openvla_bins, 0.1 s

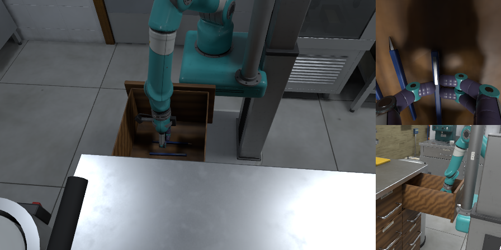R -79 61 952, 3 74 68, 9 -68 73, 3, tips 0 -11 108, 10 7 109, -10 7 109. Camera 1509, -2 -60 -80

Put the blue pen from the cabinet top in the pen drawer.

128 128 128 128 128 128 8 128 126 129 128 130 129 128 130 129
